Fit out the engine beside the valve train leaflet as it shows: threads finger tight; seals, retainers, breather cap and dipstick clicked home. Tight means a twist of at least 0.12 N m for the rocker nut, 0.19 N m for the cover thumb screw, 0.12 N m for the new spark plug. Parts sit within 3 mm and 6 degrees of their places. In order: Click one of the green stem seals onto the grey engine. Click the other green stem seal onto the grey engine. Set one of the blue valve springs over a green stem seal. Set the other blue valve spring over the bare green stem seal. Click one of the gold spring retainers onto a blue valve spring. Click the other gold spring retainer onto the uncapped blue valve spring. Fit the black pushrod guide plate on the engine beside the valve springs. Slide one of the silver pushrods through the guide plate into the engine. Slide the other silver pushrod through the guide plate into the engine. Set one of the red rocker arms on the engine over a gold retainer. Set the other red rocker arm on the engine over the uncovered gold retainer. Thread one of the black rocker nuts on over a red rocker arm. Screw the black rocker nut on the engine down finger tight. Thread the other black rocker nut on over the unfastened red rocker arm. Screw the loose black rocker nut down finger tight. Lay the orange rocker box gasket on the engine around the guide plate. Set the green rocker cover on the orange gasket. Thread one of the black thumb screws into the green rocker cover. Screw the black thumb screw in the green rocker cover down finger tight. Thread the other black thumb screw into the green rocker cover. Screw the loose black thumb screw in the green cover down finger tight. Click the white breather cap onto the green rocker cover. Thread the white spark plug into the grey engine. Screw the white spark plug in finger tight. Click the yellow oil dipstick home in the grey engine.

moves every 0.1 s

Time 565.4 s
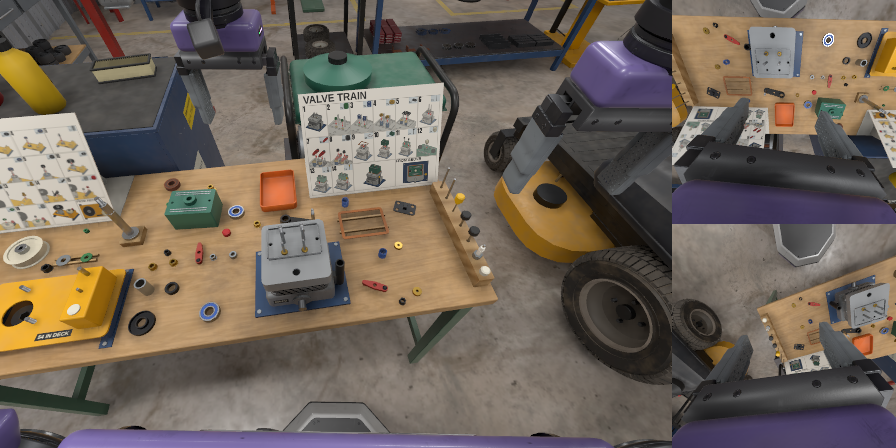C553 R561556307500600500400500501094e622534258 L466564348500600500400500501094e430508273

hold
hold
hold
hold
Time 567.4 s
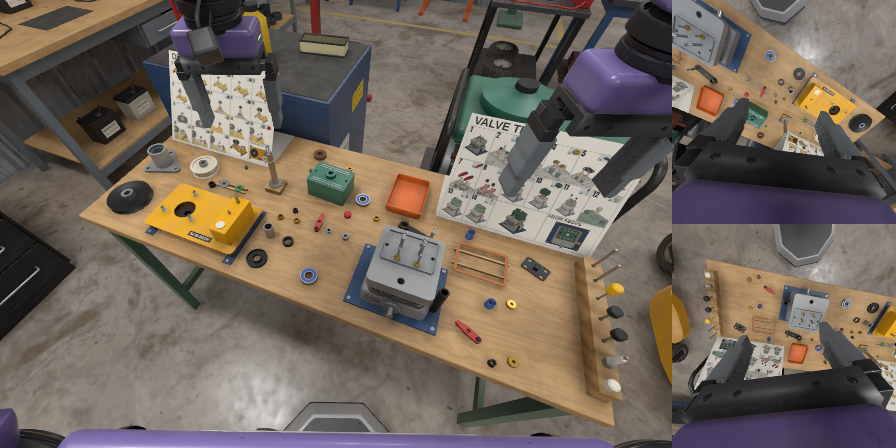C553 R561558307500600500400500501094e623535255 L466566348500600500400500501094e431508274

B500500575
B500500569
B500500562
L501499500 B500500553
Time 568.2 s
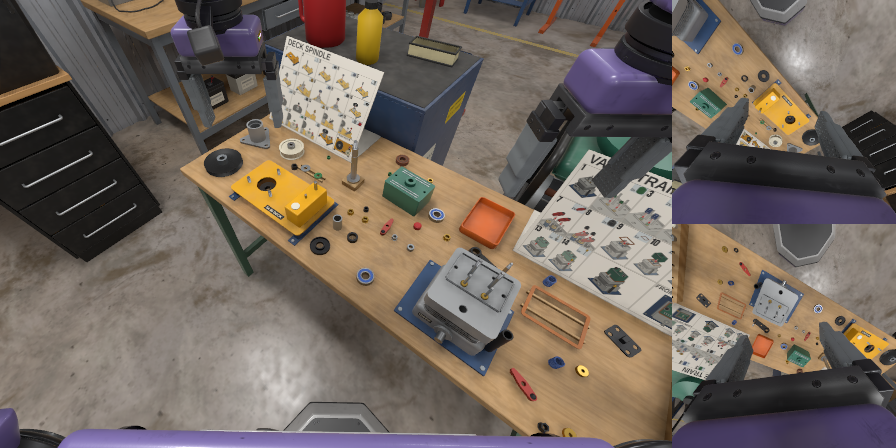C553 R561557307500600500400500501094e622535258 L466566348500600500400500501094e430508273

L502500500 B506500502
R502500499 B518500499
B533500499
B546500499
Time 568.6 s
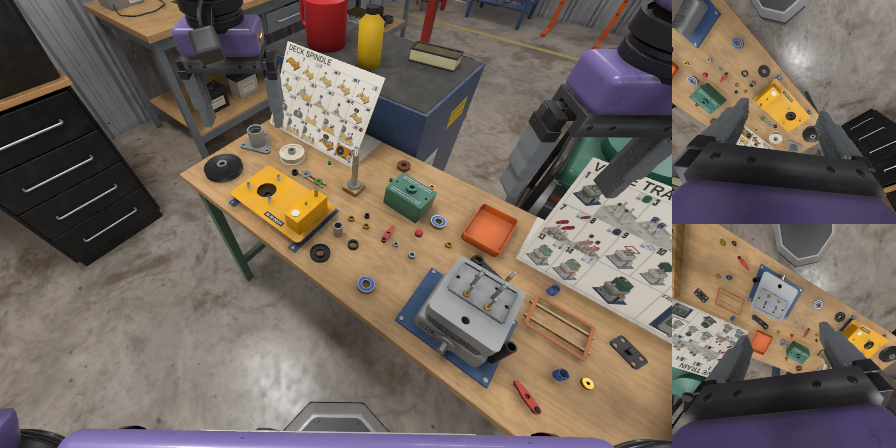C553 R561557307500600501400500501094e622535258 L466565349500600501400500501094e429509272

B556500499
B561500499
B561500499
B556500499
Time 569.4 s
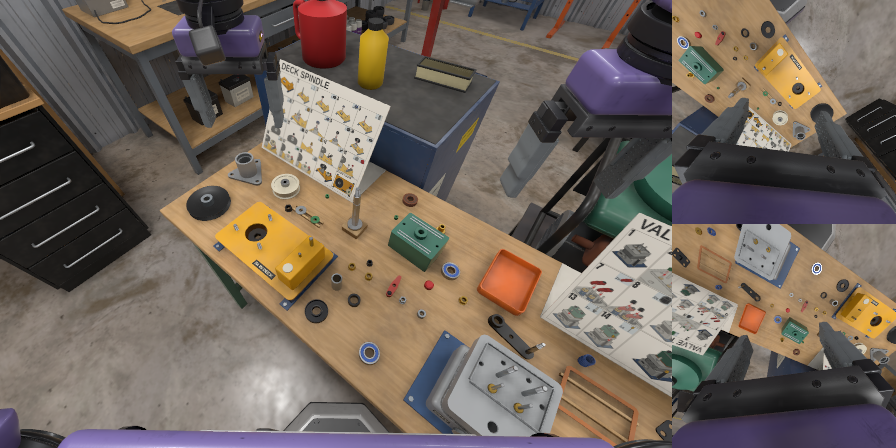C553 R561558306500600499400500501094e622535256 L466566348500600499400500501094e430508270

B500500490
B499500477
B500500463
L503501503 B500500452
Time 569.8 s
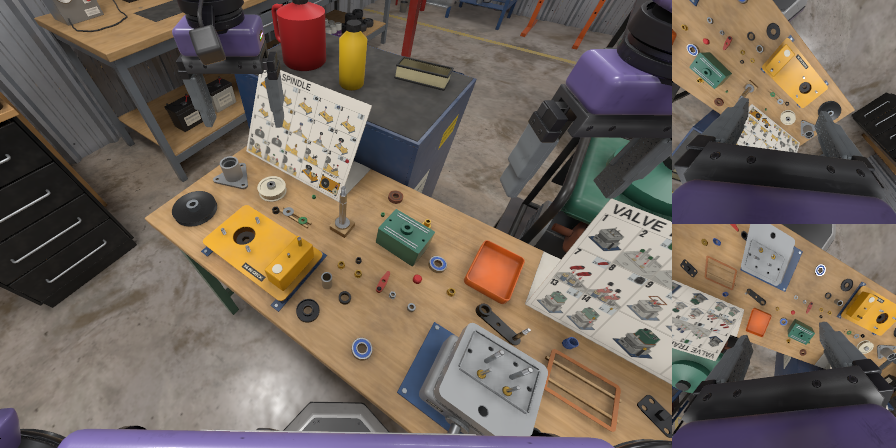C553 R561557307500600500400500501094e622535261 L466565348500600500400500501094e429509272

R502501503 B500500442
R502500500 B500500433
B500500426
B500500422
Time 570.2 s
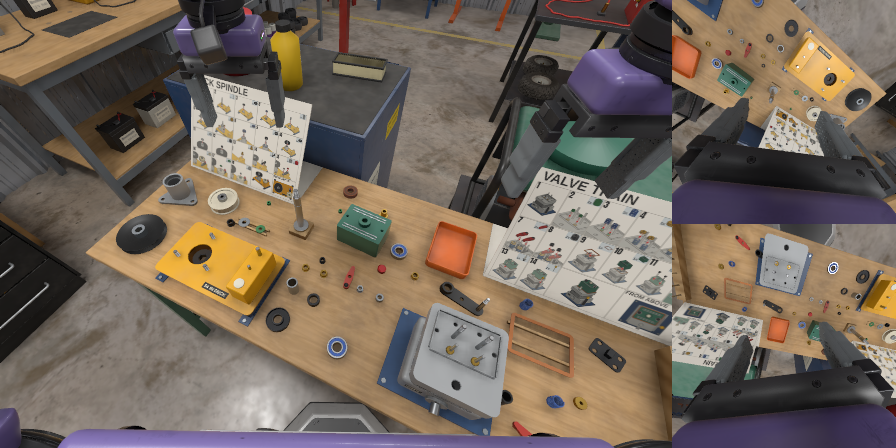C553 R561557306500600500400500501094e621535262 L467565348500600500400500501094e429509271

B500500420
B500500420
L500501501 B500500422
B500500427
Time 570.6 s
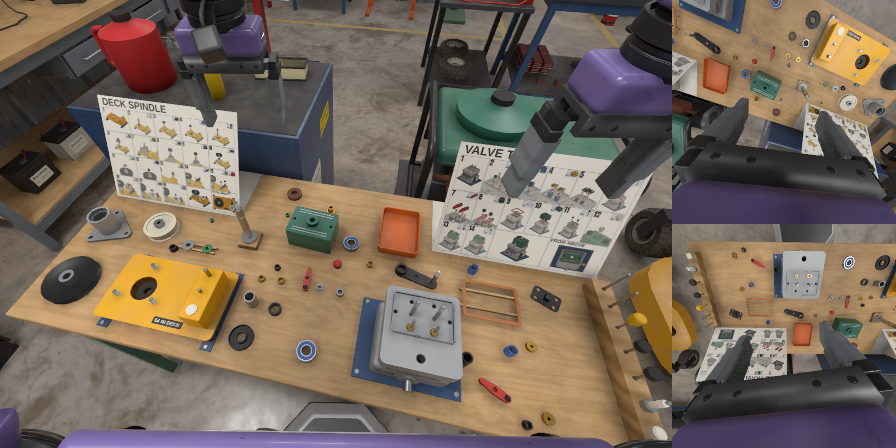C553 R561557306500600500400500501094e621535261 L467566348500600500400500501094e429509271

B500500434
B500500442
B500500452
L498500500 B500500464
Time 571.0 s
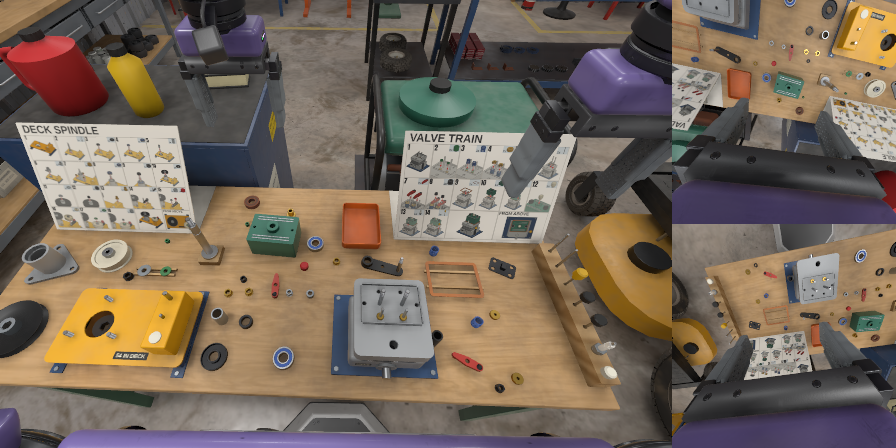C553 R561557306500600500400500501094e621535260 L467565348500600500400500501094e429509272

R498500501 B500500477
L497500500 B500500489
hold
R498500500
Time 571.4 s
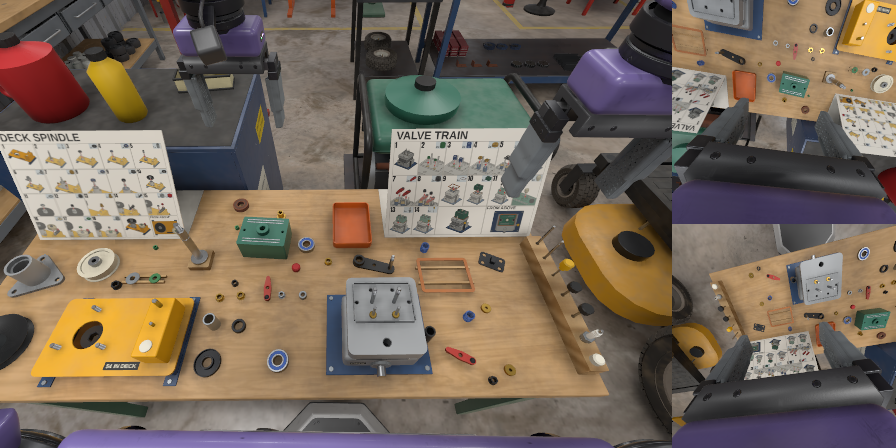C553 R561557307500600500400500501094e622535258 L466565348500600500400500501094e430509273

hold
hold
hold
R501494500
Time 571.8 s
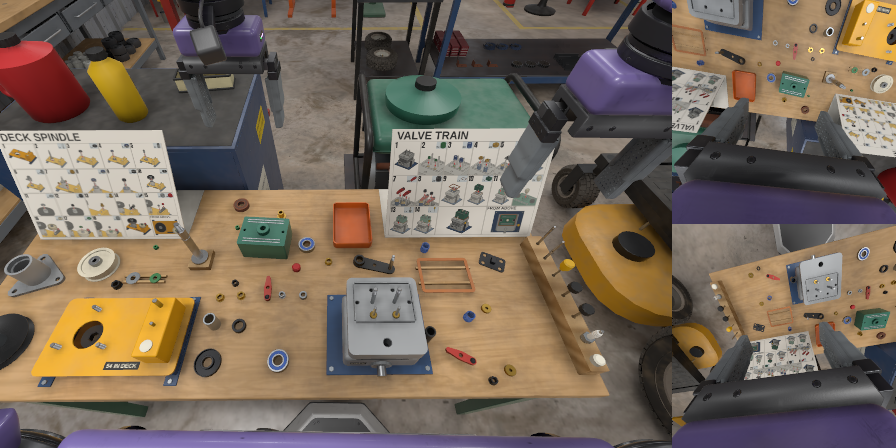C553 R561557307500600500400500501094e622535258 L466565348500600500400500501094e430508273

R503490500500500500460
R506498501500500500460
R511512501500500500460
R517533502500500500484
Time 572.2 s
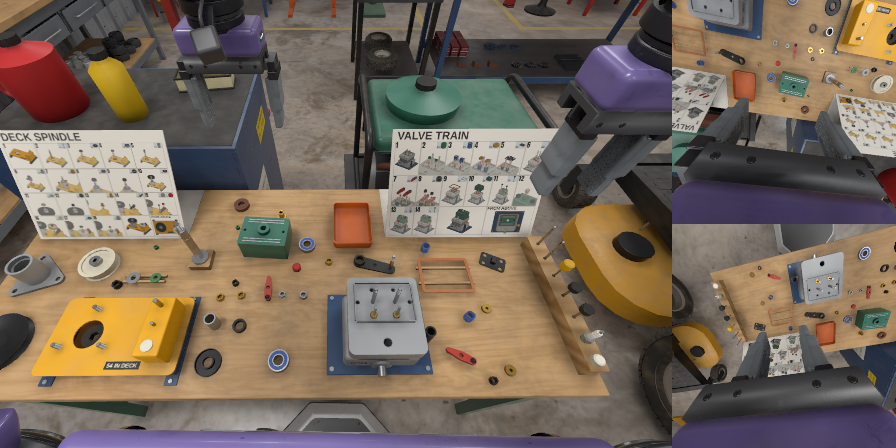C553 R563558307500600500400500501038e623535258 L466565348500600500400500501094e430509273

R521549503
R524560504
R524565504500499500500e521547492
R523567503
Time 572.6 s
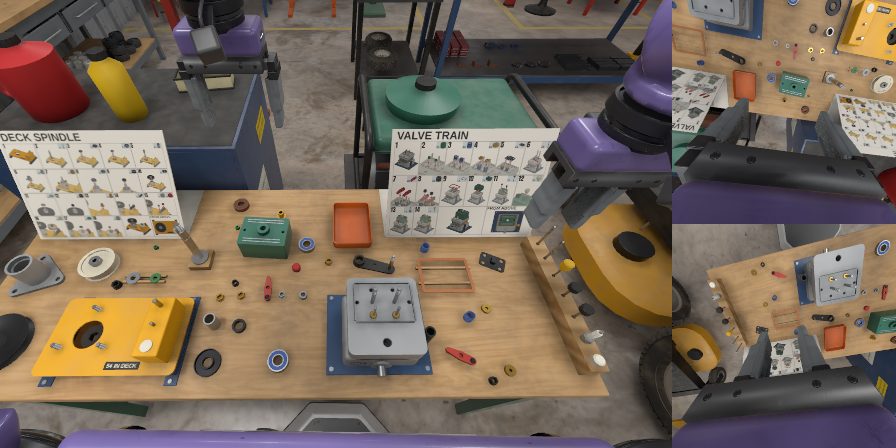C553 R570576308500600500400500500038e629547255 L466566348500600500400500501094e430509273

R523567503
R523568503
R523568503
R523568502
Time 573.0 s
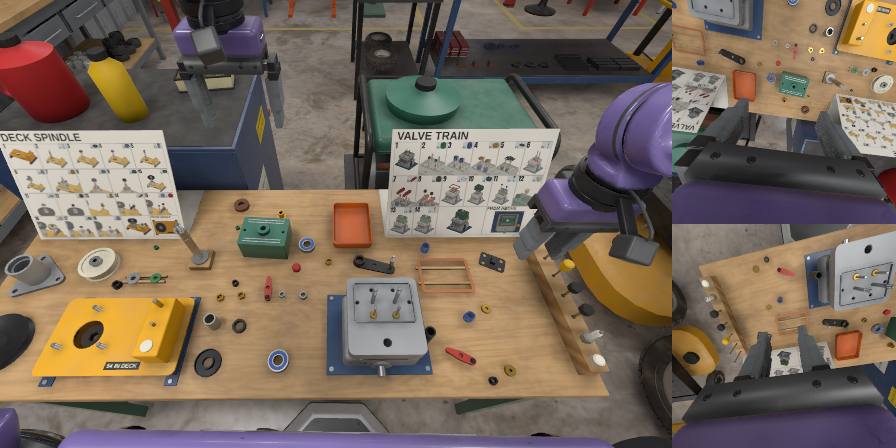C553 R578598309500600500400500500038e633560251 L466566348500600500400500501094e430509273

R523568502
R523568503
R523568503
R523568503501499500500
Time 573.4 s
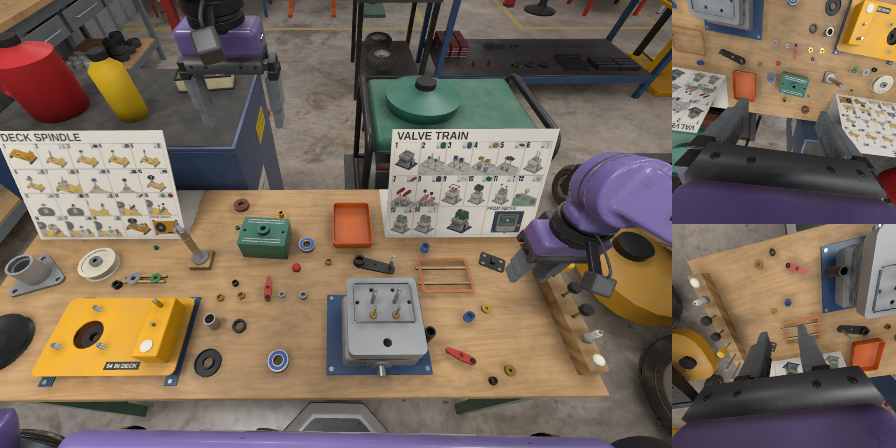C553 R585619310500600499400500500038e635569244 L466566348500600500400500501094e430509273

R523567503
R523566503
R522562503
R519552503
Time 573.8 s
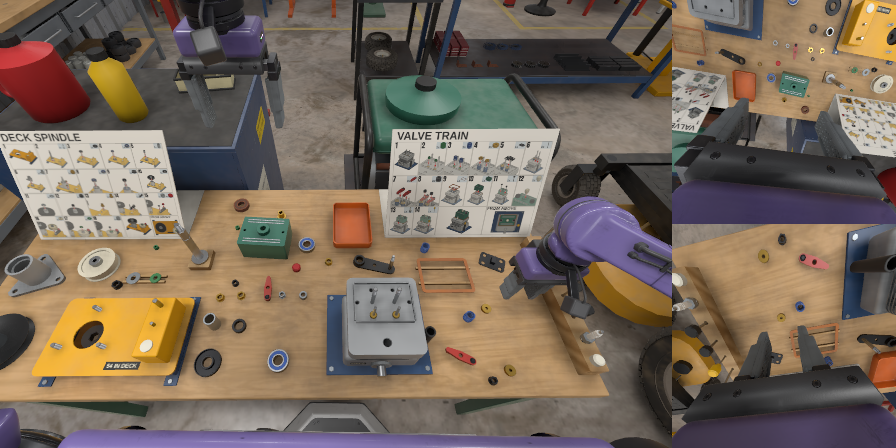C553 R592640311499600500400499499038e635574241 L466566348500600500400500501094e430509273

R514538502
R508523501
hold
hold
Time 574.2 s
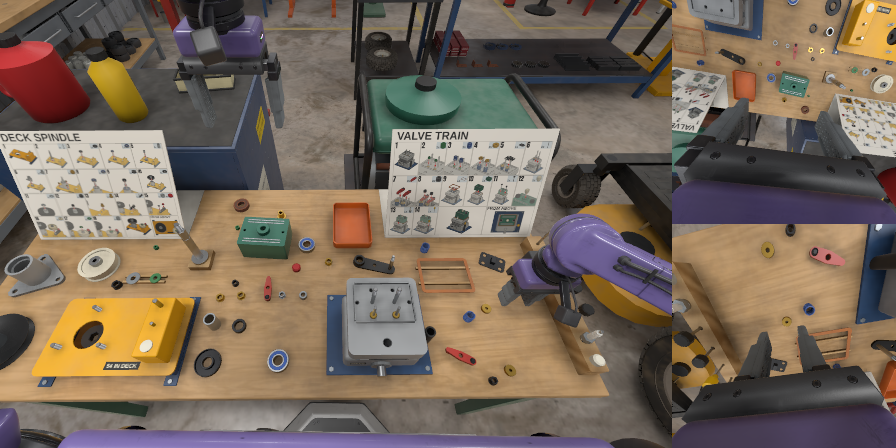C553 R595648312500600500400500499038e635574240 L466566348500600500400500501094e430509273

hold
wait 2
L500502501
L500507505500499500500e497505507
L500515510499498500500e494511515
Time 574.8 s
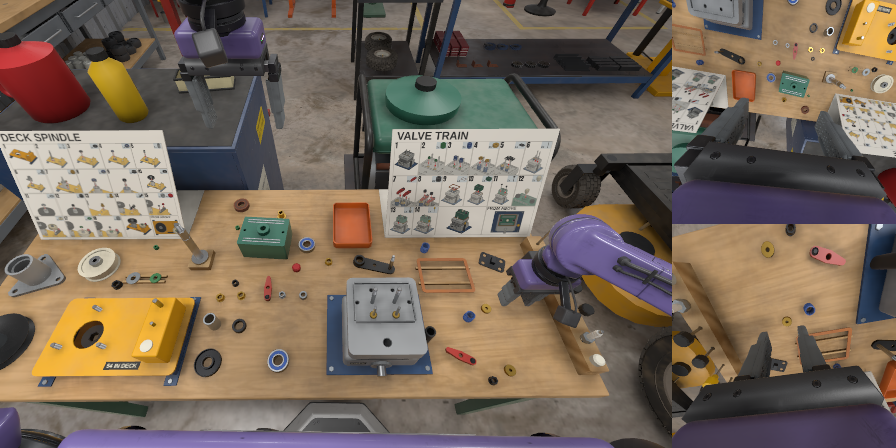C553 R595648312500600500400500499038e635574240 L466567349500600500400500500094e430509273

L499524517499497500500e489518524
R500500501 L498533524499495499500e485526532
L496542530499492499500e481535538
L493551535500489498500e478543541
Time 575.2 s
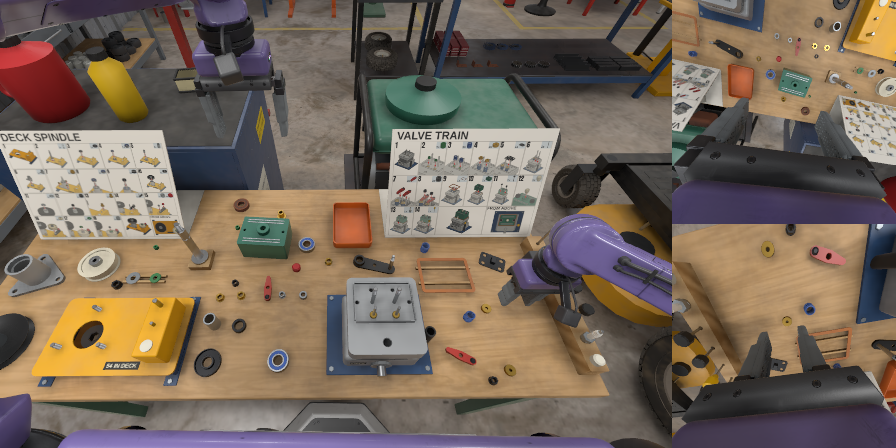C553 R595647312500600500400500499038e635574240 L466577356501600498400501495094e426516282

L488559538500486497500e475551542
L481566540501482497500e473559540
L473572540501479497500e471565535
L464577539501475497500e470569529
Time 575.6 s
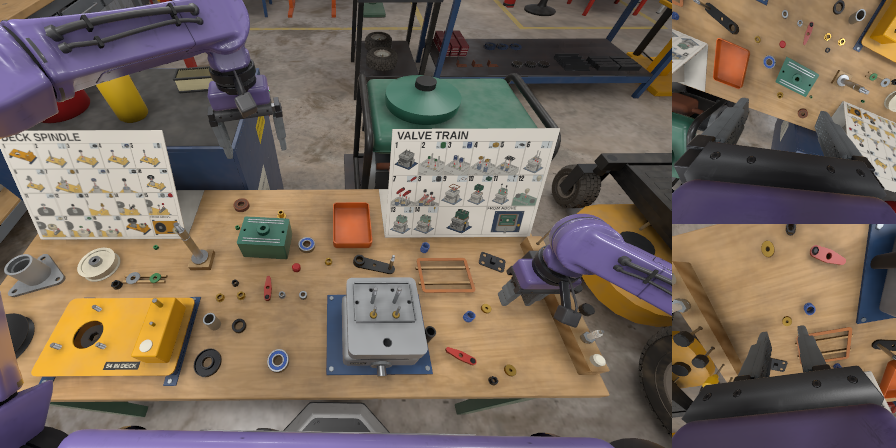C553 R595647312500600500400500499038e635574240 L460597368504600498403503476094e418533295

L456580535501473498500e470570522
L448581529501471500500e471568514
L443579521501471501500e472563507
L442574514500472503500e475558500
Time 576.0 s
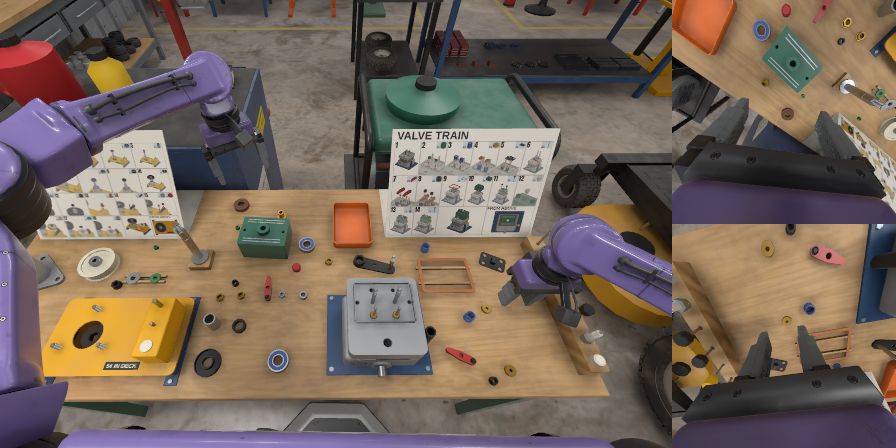C553 R595647312500600500400500499038e636574240 L445622377505600500414504448094e410554301

L444566508500475503500e478550497
L451555503500479504500e482541495
L461541500500484504500e487528495
L474527499500490503500e492517496
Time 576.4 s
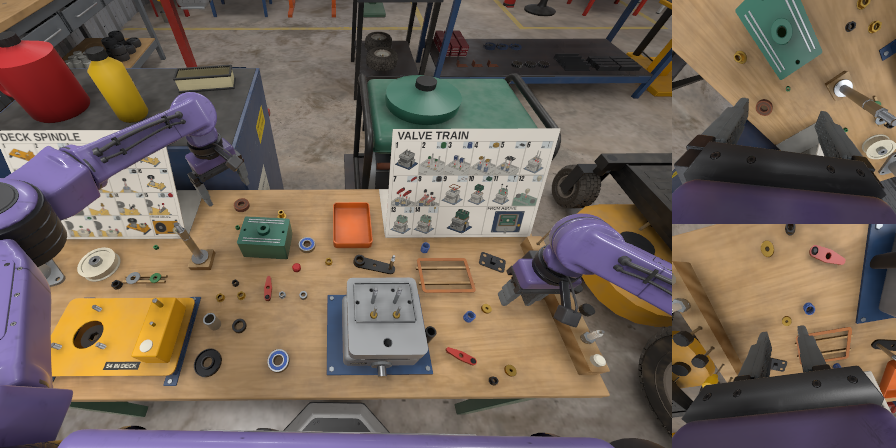C553 R595647312500600500400500499038e636574240 L430639378501600500428500431094e404568300

L485514499e495509497
hold
hold
hold
L500507500
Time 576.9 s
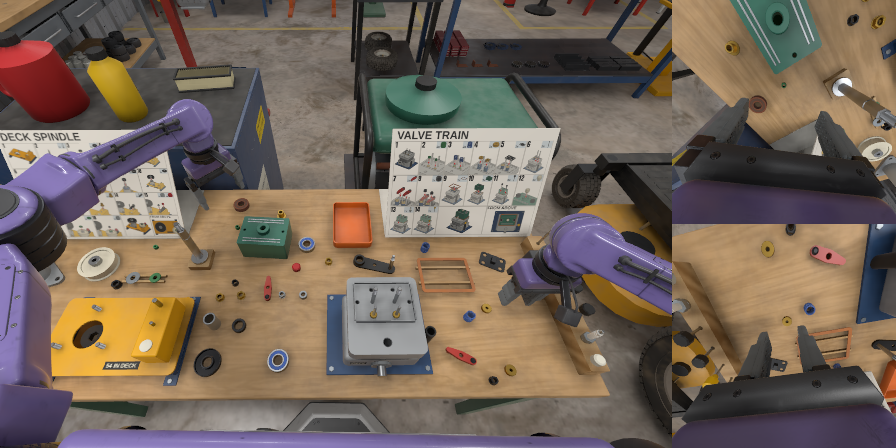C553 R595647312500600500400500499038e636574240 L427641378500600500430500429094e403570300

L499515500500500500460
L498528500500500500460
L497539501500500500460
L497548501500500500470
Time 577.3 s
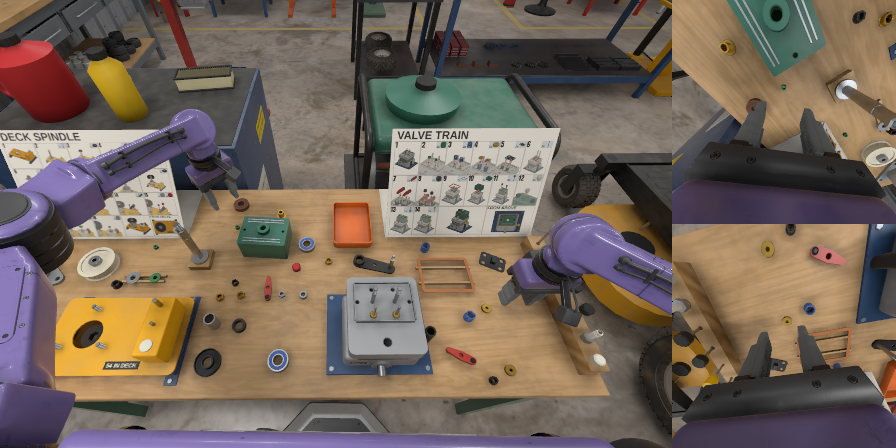C553 R595647312500600500400500499038e636574240 L427648379500600500430500429048e404573301

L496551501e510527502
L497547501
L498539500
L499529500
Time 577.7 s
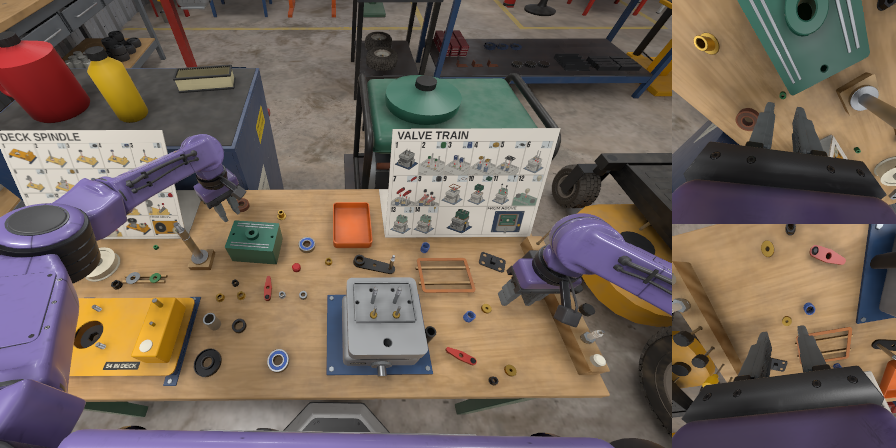C553 R595647312500600500400500499038e636574240 L426663379500600499430500429028e408581302

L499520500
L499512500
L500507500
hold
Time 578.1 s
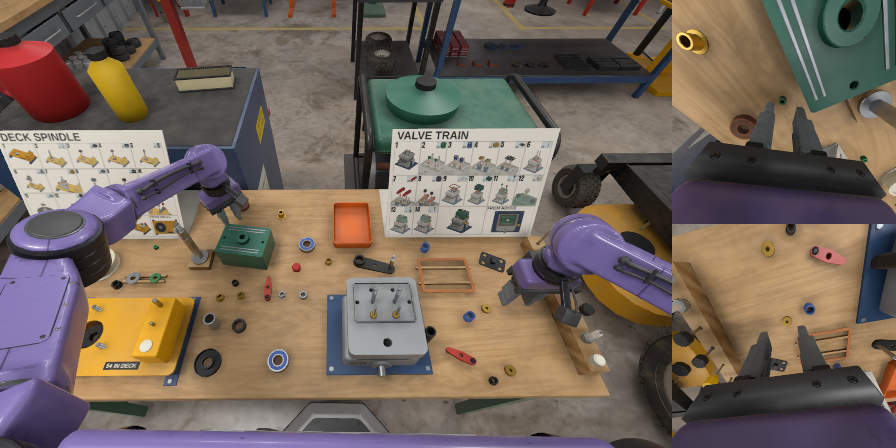C553 R595647312500600500400500499038e636574240 L426668379500600500430500429028e409584302

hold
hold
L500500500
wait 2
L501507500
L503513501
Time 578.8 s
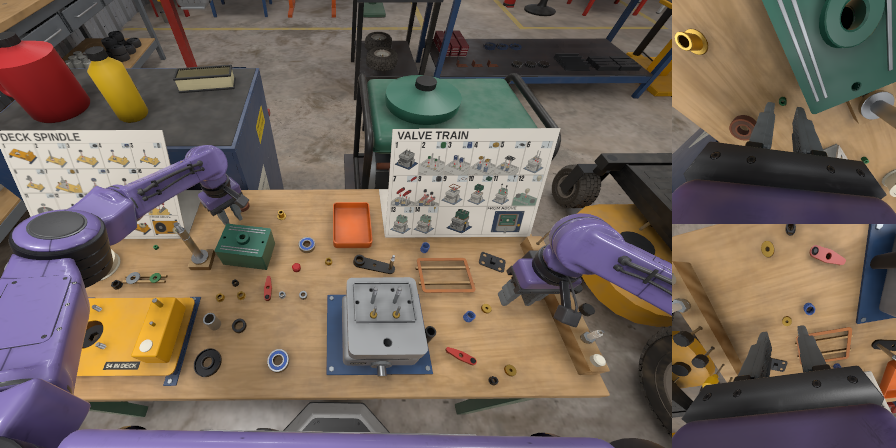C553 R595647312500600500400500499038e636574240 L426669379500600500430500429028e410584302

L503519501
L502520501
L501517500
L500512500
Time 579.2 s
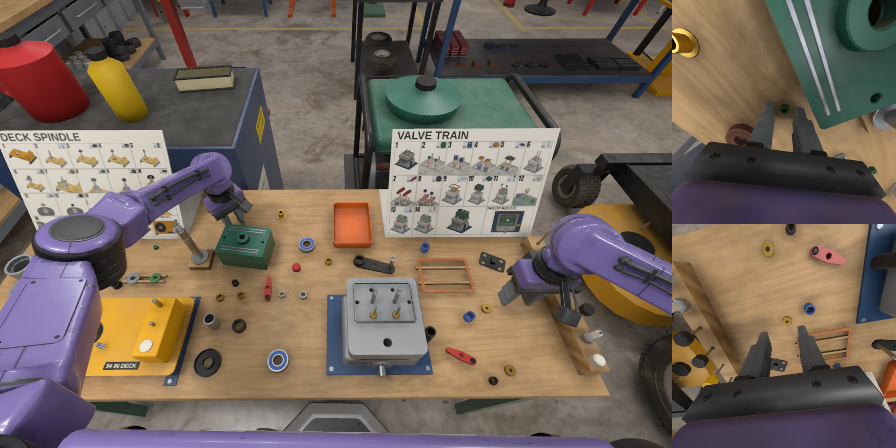C553 R595647312500600500400500499038e636574240 L427675379500600499430500429028e413587303

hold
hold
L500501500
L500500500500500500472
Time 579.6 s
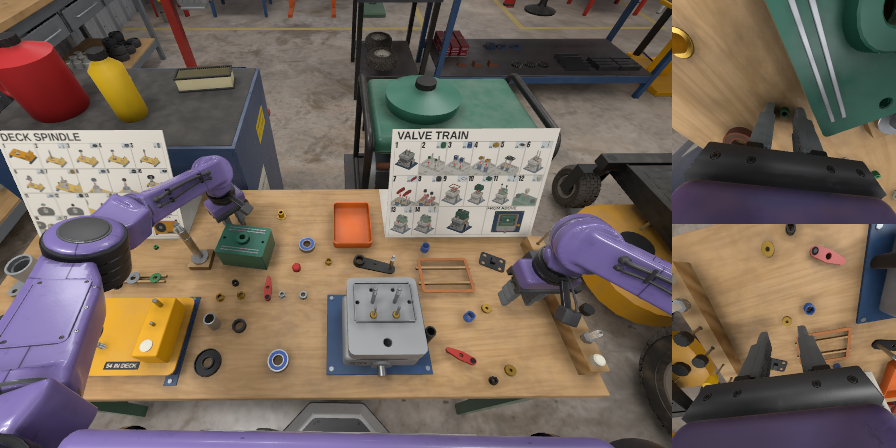C553 R595647312500600500400500499038e636574240 L427676379500600500430500429028e414588303

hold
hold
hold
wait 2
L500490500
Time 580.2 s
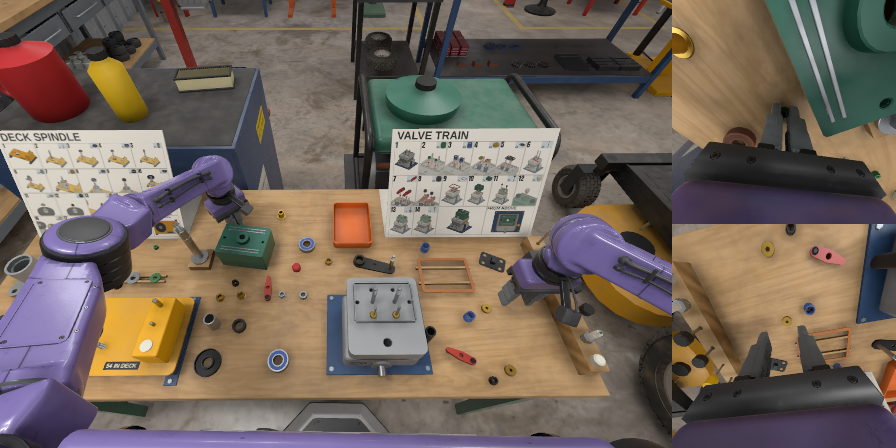C553 R595647312500600500400500499038e636574240 L427676379500600500430500429011e414588303

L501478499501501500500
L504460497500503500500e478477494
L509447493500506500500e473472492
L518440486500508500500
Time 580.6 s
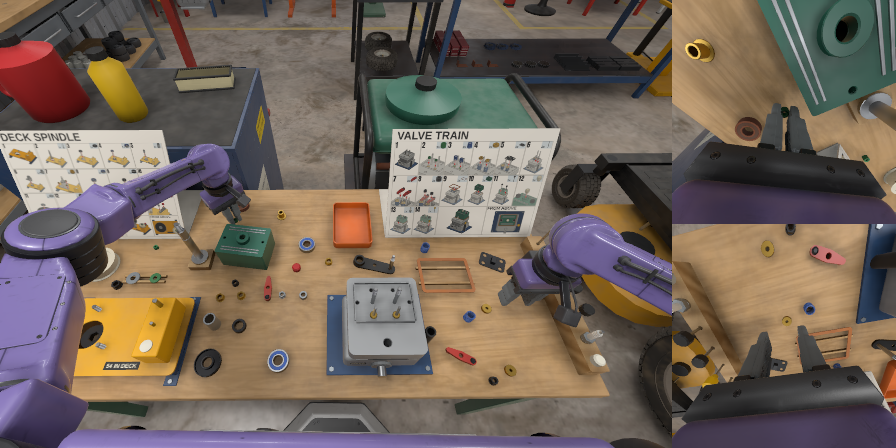C553 R595647312500600500400500499038e636574240 L428665378500600500427500431011e409583302

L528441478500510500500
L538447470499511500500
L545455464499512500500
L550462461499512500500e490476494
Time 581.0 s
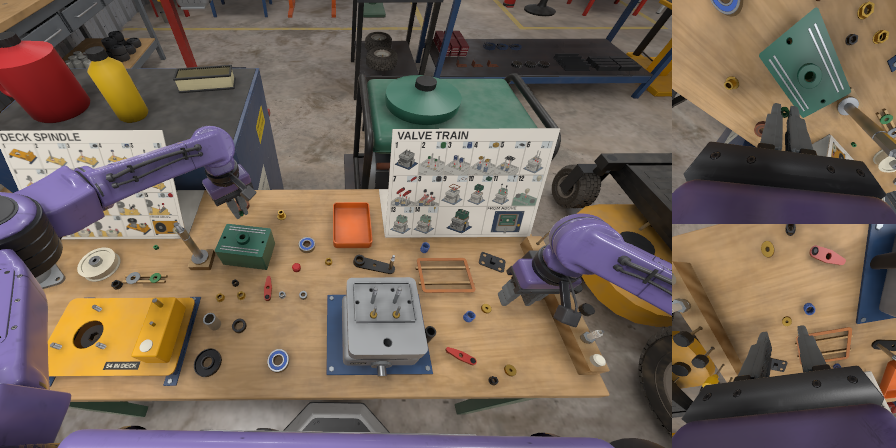C553 R595647312500600500400500499038e636574240 L440648370500600501420501440011e401572299

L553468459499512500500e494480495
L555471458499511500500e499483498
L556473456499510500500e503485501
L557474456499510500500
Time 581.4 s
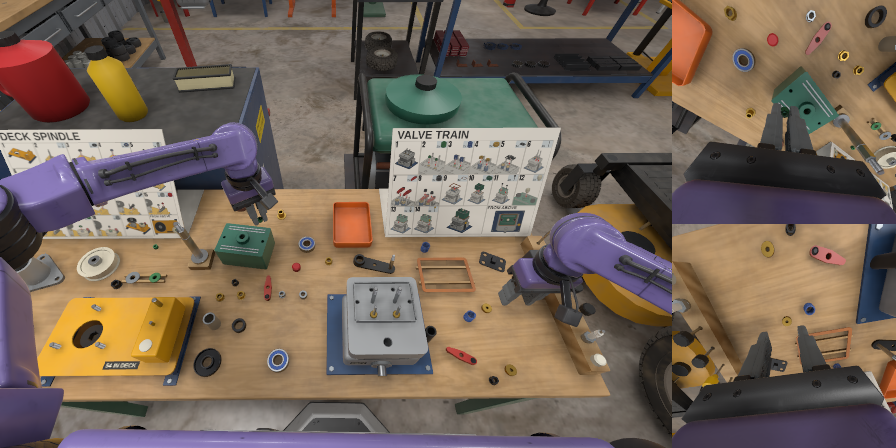C553 R595647312500600500400500499038e636575240 L457639357500600501414500450011e400566297

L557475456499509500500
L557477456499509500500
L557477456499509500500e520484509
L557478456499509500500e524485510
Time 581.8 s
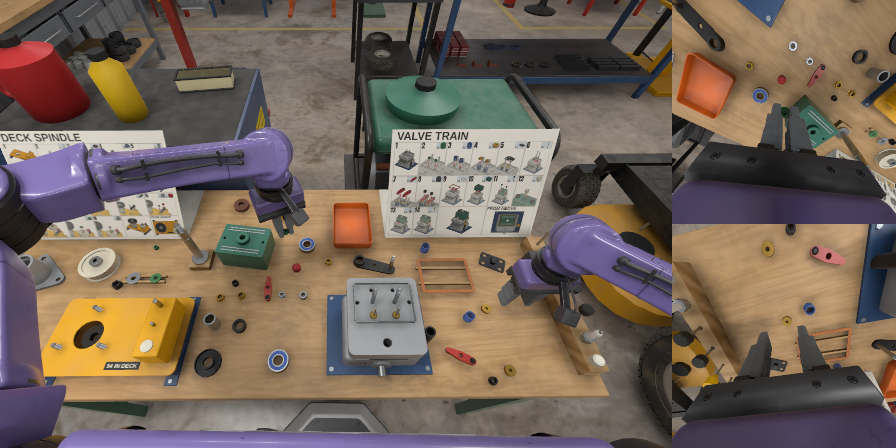C553 R595648312500600500400500499038e636574241 L475632343500600500409500459011e404560300

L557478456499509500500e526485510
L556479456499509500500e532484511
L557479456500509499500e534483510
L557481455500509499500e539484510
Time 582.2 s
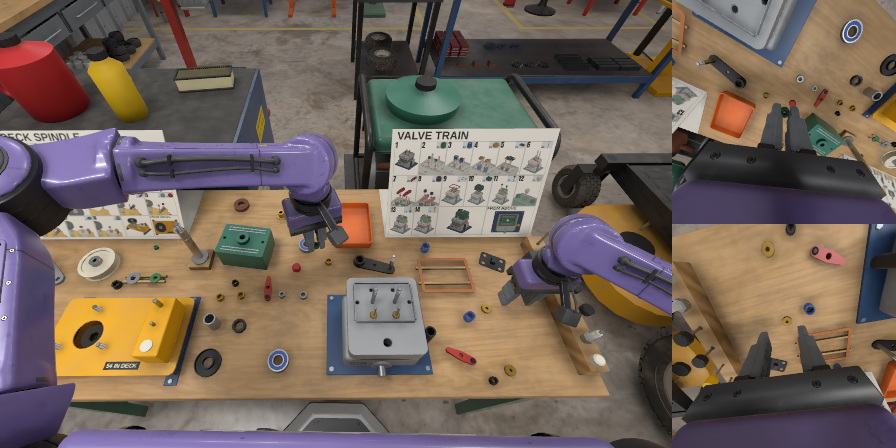C553 R595647312500600500400500499038e636574240 L493625330500600500405500468011e413555303

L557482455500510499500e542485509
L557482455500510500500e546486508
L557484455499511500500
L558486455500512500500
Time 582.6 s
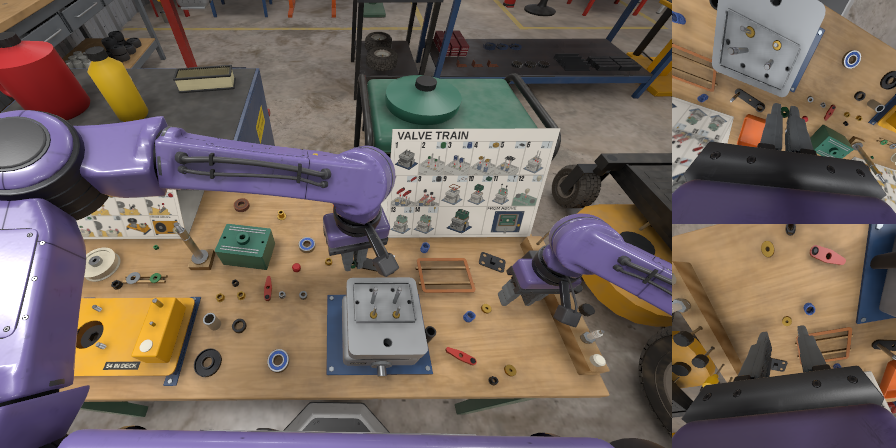C553 R595647312500600500400500499038e636574240 L511619316499600500402499478011e427550306

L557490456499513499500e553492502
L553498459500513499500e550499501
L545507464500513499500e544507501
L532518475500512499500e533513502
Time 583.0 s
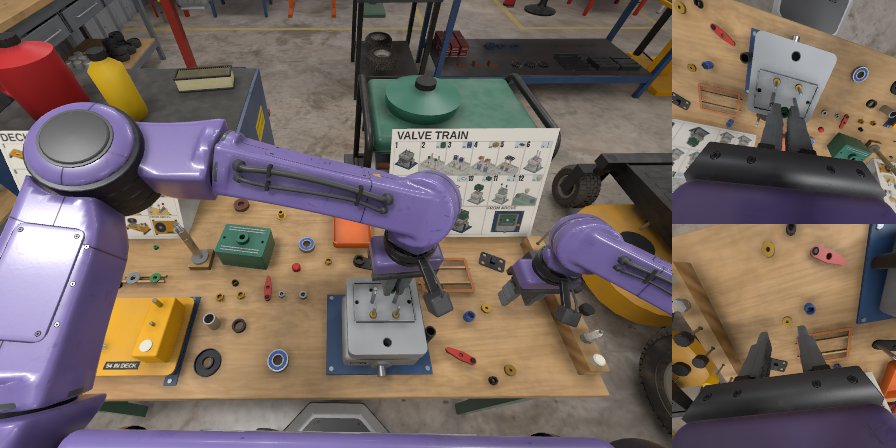C553 R595647312500600500400500499038e635574241 L527619304499600500400499492011e443548306

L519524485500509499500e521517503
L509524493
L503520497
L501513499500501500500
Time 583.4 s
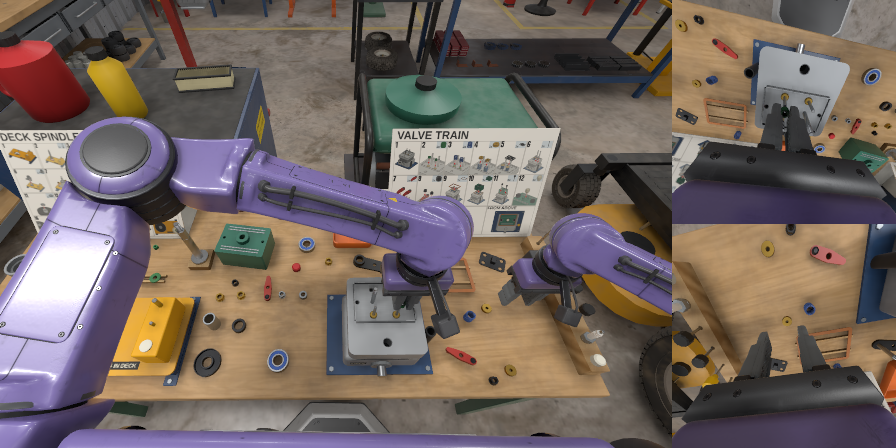C553 R595647312500600500400500499038e636574240 L530626301500600500400500498011e449553307

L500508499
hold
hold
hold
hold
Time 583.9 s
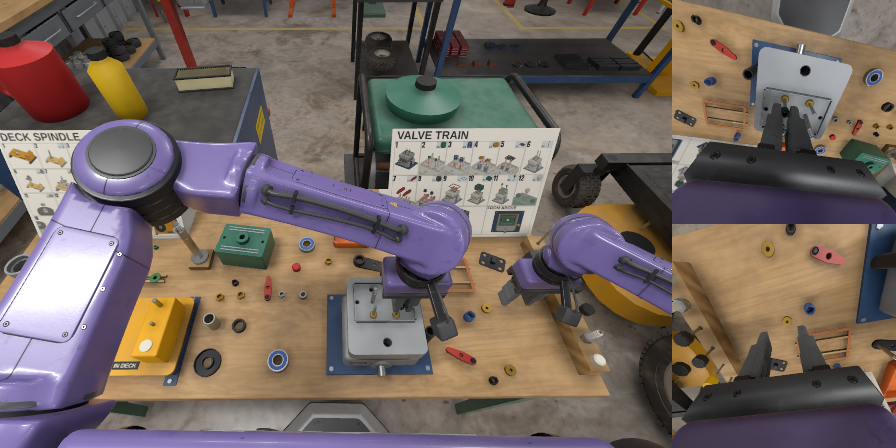C553 R595647312500600500400500499038e636574240 L530627301500600500400500499011e449554307

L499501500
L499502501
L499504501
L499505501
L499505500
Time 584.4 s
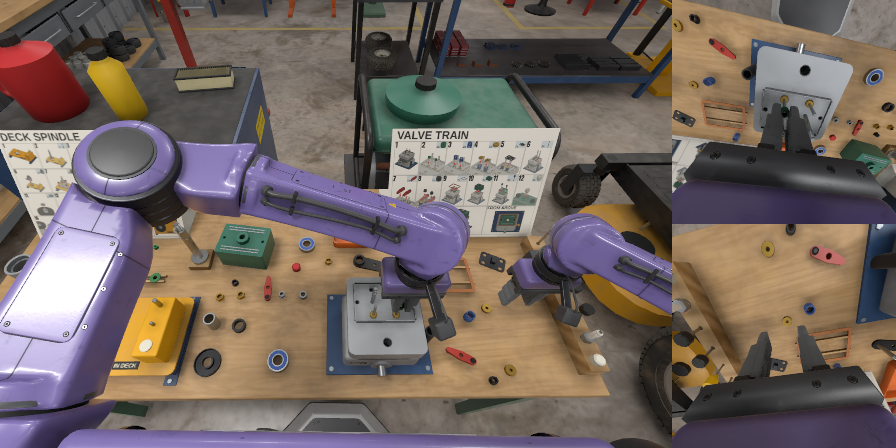C553 R595647312500600500400500499038e635574240 L530628301500600500400500499011e449554307

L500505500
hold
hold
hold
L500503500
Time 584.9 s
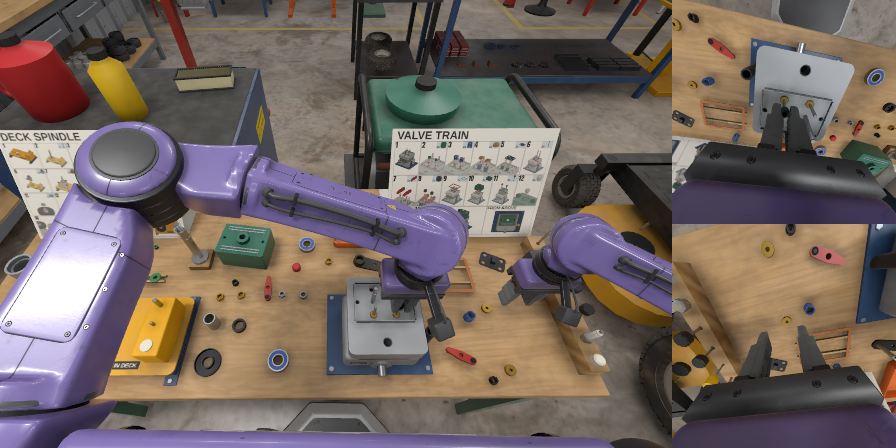C553 R595647312500600500400500499038e636574240 L530629301500600500400500499011e449554308

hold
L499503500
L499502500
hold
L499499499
